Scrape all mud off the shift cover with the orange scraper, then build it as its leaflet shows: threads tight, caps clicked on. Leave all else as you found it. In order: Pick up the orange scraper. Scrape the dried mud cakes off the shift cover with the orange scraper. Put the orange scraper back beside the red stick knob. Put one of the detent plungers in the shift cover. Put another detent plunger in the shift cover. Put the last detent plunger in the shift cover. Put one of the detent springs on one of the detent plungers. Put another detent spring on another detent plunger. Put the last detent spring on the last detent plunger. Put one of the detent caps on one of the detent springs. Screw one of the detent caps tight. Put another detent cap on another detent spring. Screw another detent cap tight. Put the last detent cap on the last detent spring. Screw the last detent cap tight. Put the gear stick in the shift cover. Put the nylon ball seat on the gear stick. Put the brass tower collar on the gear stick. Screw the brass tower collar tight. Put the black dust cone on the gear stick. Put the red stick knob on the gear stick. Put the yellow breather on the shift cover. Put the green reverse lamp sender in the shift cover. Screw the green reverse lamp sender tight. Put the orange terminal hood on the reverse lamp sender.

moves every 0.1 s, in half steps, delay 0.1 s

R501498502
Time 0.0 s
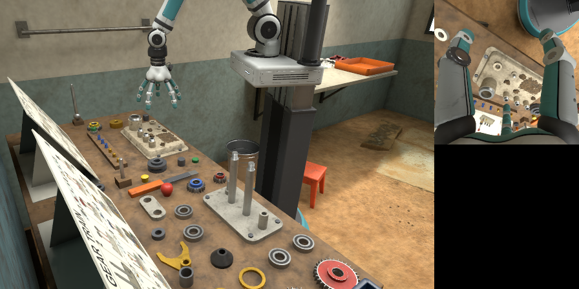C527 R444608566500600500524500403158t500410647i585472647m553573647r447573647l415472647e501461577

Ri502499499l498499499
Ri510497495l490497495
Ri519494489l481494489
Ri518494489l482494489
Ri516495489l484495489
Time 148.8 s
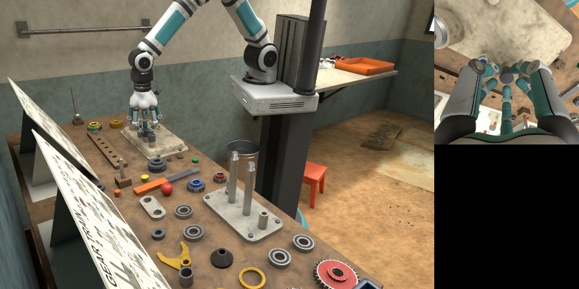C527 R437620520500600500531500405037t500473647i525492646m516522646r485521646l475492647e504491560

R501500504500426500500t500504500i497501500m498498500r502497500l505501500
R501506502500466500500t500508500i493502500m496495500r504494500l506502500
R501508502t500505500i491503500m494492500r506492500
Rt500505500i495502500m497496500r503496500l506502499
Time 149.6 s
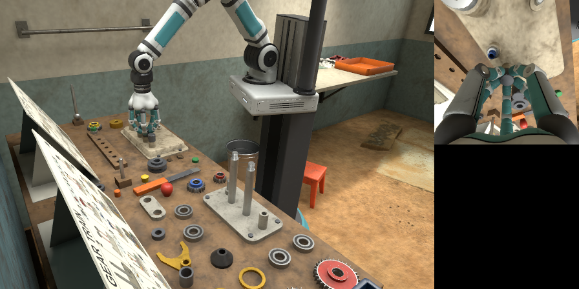C527 R437622520500600500569500427023t500481647i519494647m512516647r489516647l482494647e504492559

R503498501500570500500t500512493
R503496503500594500500t500517490i476508484m485481485r515480484l522507485
R503496503500600500500t500521487i471510479m482477480r518476479l528509480
R503496501500602500500t500525483i466512473m479473474r521472473l533510474
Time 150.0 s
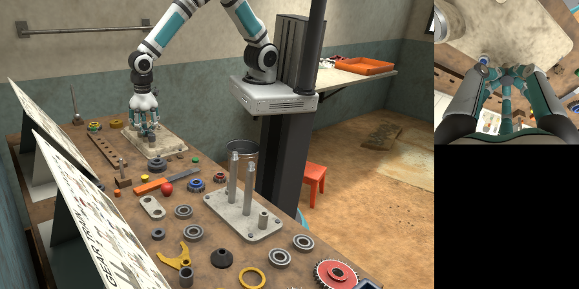C527 R437622520500600500521500402020t500482646i517494646m511515646r489515646l483495646e503492559

R503496501500602500500t500527481i464512470m478471471r523470470l535511471
R503496501498602501500
R503496501498602501500t500527481i463512469m477470470r524470469l535511470
R501496502500602500500i463512468m477470469r524470468l536511469
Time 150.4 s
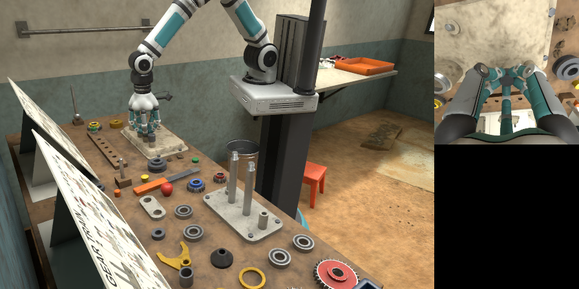C527 R437622520500600500446500416019t500483645i517495646m511514645r489514646l484495646e503492559

R501496502500602500500
R501496502500602500500
R501496502500602500500
R501496502500600500500
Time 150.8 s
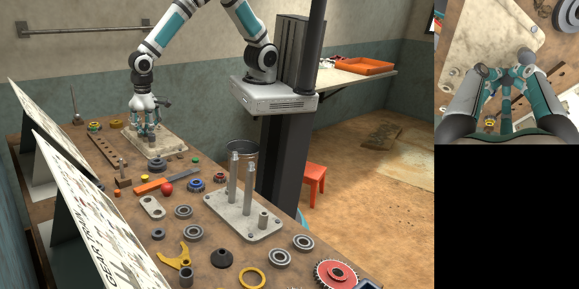C527 R437622520500600500403500478019t500483645i517495646m511514645r489514646l484495645e503492559

R501496502500600500500t500528480i462512467m476470468r525470467
R501496502501602502500
R501496502501602502500
R501496502498602501500
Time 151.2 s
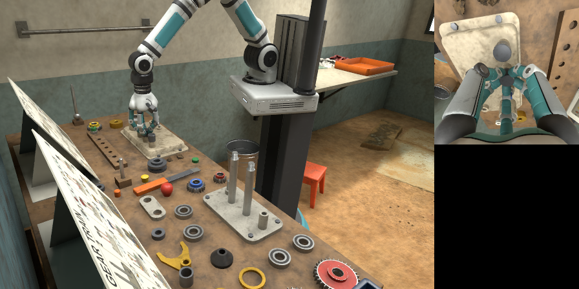C527 R437622520500600500415500552019t500483645i517495646m511514645r489514646l484495645e503492559

R501496502498602501500
R501494502500602500500
R501494502500600500500
R501496502500586500500t500527481i464514469m474472470r522469469l536507470
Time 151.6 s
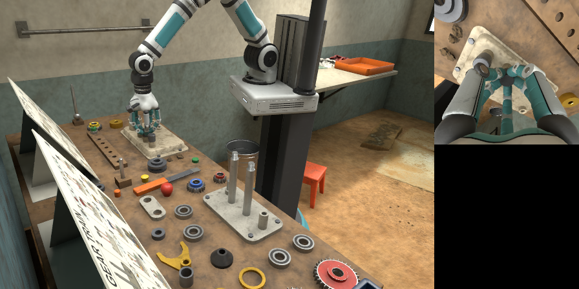C527 R437623520500600500476500597019t500483645i516491646m514512645r493516645l483498645e503492559

R501494502500568500500t500526482i467518470m471476471r518467471l536501472
R499494504500558500500t500527480i467521468m467477469r515464469l538496471
R499494504500556500500i468523469m465479469r512463470l538493472
R499494504500538500500t501527481i468524469m465480469l538492471
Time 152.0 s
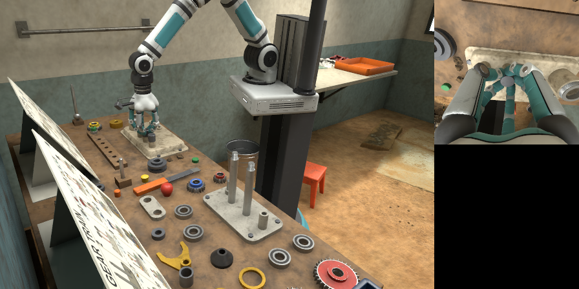C527 R437623520500600500527500596020t500483645i513488645m517508644r498518644l484503644e503492559

Rt501527481i469525469m464480469r511463470l539491471
Rt501527480i469526468r510462469l539488470
Rt501527480i470527468m463481469l539487470
Rt501524484i469523471m467479471r513466472l537491472
Rt500511495i486508492m484490491r504484492l518498491
Rt500499500i499500500m500500501r500500501l500500501
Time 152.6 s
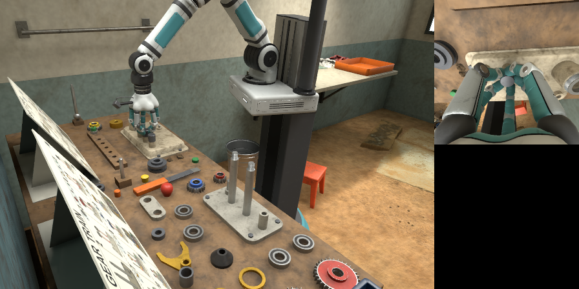C527 R437623520500600500537500593020t500483645i513488645m517508644r498518644l484502644e503492559

R499488504501496502500i501500500m500501500r499500500l499500500
R499484504500486500500t500500499r499500499l500499499
R501486502500486500500t500501499i501501499m500501499r500500499l501499499
Rt500499499i502501499m501502500r499501499l500499499
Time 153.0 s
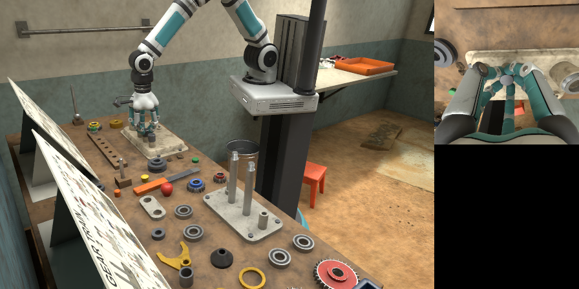C527 R437622520500600500534500594024t500480646i515486646m518509645r496520646l480503646e504492560

Rt500495500i507501500m502506501r495504500l496496499
Rt500493500i508502501m499508501r491503500l494494500
Rt500495501i507503501m498509501r491501501l495491501
R501494504500496500500i504503501m497506501
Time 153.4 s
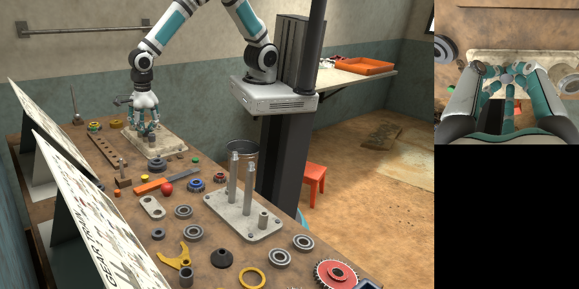C527 R437620520500600500530500595031t500476646i520488645m519514645r492522645l478499645e504491560

R500480506500482500500m498504501r497499501l500496501
R496472512500462500500i501502501r498499501
R490476520500436500500
R485482529499416498500i501501500
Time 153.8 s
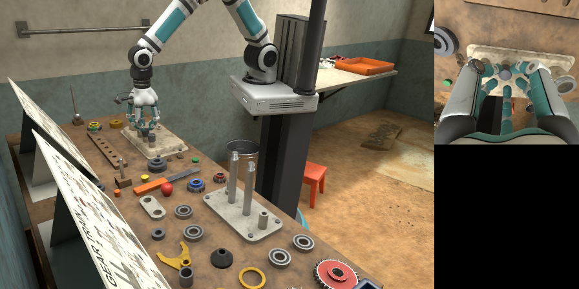C527 R437618521500600500520500598036t500474646i524491646m516520646r486522646l475493646e505490561

R481486532497410499500
R483488531498410501500
R483488531498410501500
R483488531498408501500
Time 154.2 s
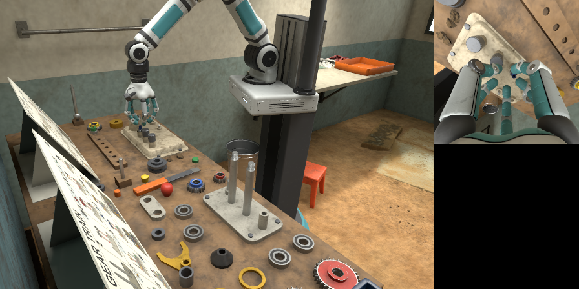C527 R433614527500600499451501587036t500474646i525492646m516520647r485521647l475493646e505489564

R481490532499408503500
R483490531499410503500
R483490531498410501500
R481490532498410501500
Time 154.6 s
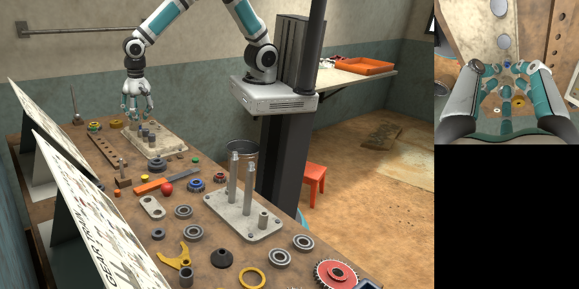C527 R429612534500600498407501535036t500474646i525492646m516520647r485521647l475493646e504489567

R481492532499408503500
R482492534499406503500
R482492534499404503500
R481492532497404503500
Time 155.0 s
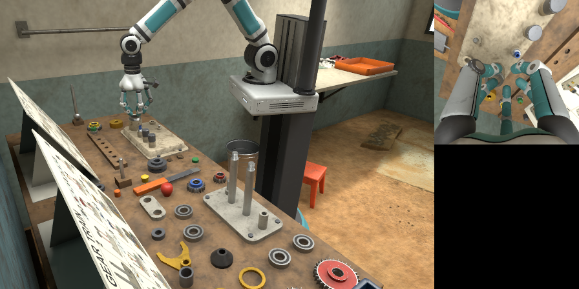C527 R425611539501600497403500475036t500474646i525492646m516520647r485521647l475493646e503489570

R481490532497404503500
R482490534497404503500
R482492534497404503500
R482492534497406503500
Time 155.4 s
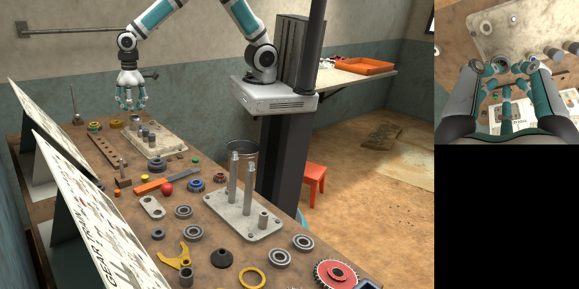C527 R420609547502600496453497412036t500474646i525492646m516520647r485521647l475493646e501490573

R481492532498408505500
R483492531498410505500
R489494523499438503500
R497496510501476502500
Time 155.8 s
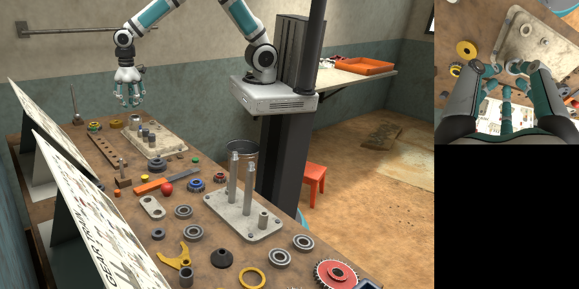C527 R416608554502600495522494403036t500474646i525492646m516520647r485521647l475493646e499491576

hold
R503498501500500500500
hold
hold
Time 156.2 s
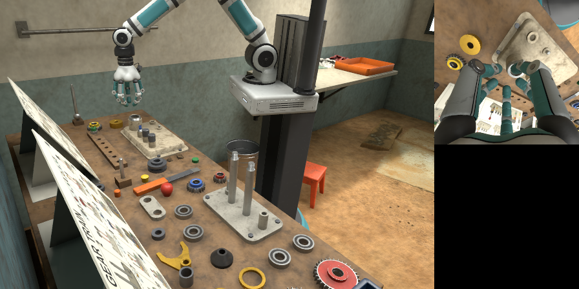C527 R415607555502600495532495406036t500474646i525492646m516520647r485521647l475493646e499491576

B505497507
B515490522
B526483537
B531481542
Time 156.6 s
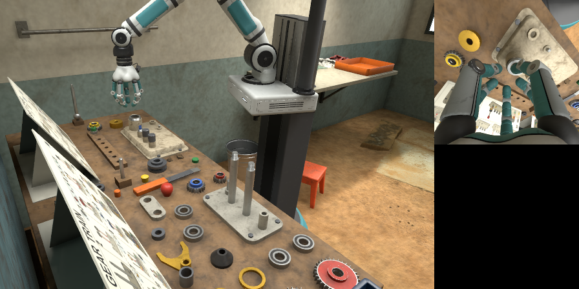C527 R414607552502600495535495406036t500474646i525492646m516520647r485521647l475493646e496491575

B527483536
B515490521
hold
B499501501
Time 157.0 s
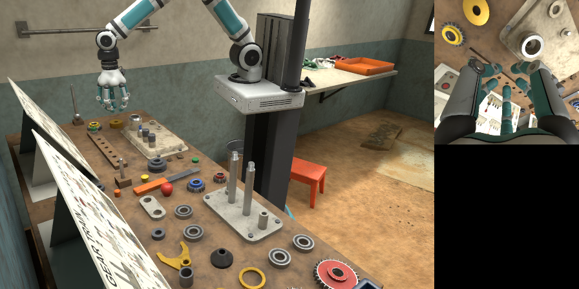C527 R404608540503600496544494411036t500474646i525492646m516520647r485521647l475493646e485491572

B500501502
B502499503
B504498504
B505497505
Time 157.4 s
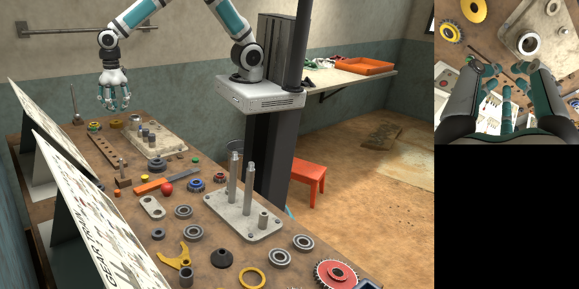C527 R406607539503600495545495411036t500474646i525492646m516520647r485521647l475493646e485491571

B505496506
B505496507
B505496508
B506496509
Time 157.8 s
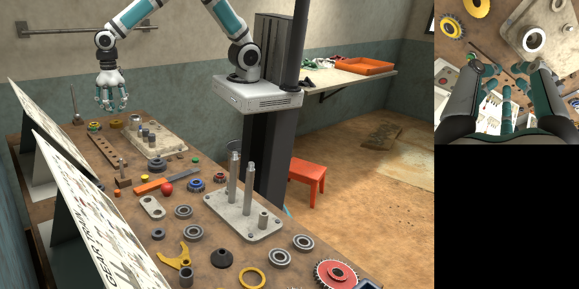C527 R404607537503600496547495412036t500474646i525492646m516520647r485521647l475493646e483491571

B507496510
B508495511
B508495511
R501498502 B508495511
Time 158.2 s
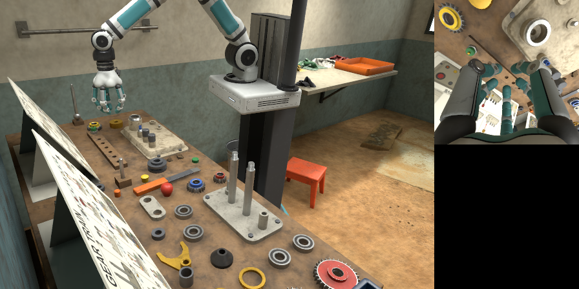C527 R402607533503600496549495413036t500474646i525492646m516520647r485521647l475493646e480491570

B508495512
B508494513
B509494513
B509494512
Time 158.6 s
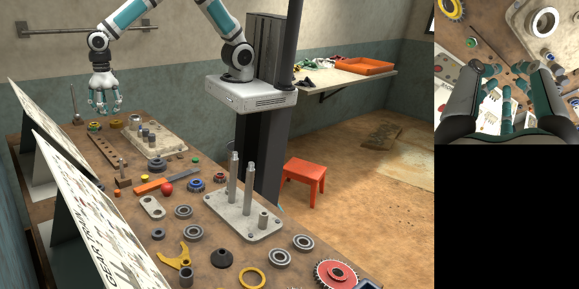C527 R401607529503600496552495415036t500474646i525492646m516520647r485521647l475493646e477491568

B509494512
B509494513
B509495513
B508495512
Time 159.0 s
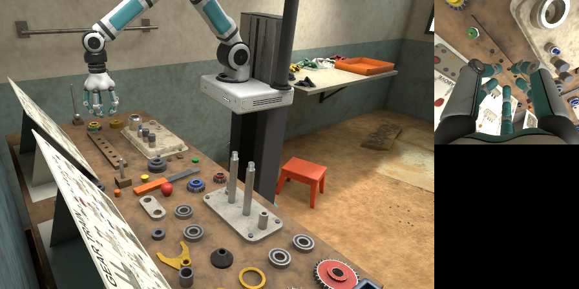C527 R398607524503600496556495417036t500474646i525492646m516520647r485521647l475493646e474491566

B508495511
B508495511
B508495511
B507495510
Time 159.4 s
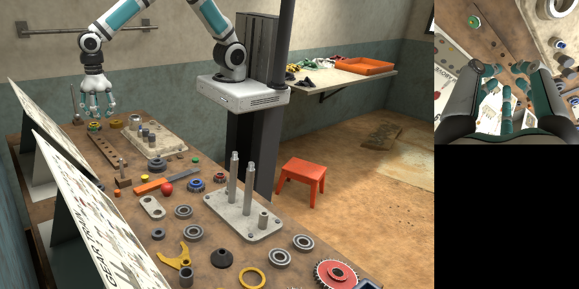C527 R397607520504600496558495419036t500474646i525492646m516520647r485521647l475493646e470491564

B506495509
B506496509
B506497508
B505497507
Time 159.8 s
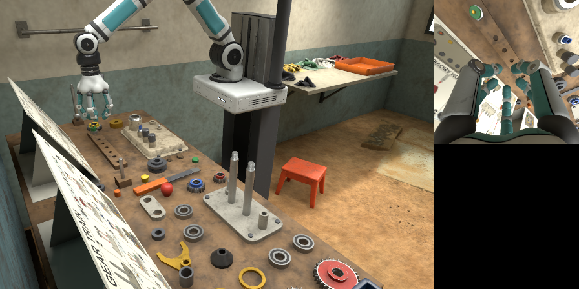C527 R396607516504600496561495421036t500474646i525492646m516520647r485521647l475493646e468491562

B504497506
B503497505
B502498504
B502499503
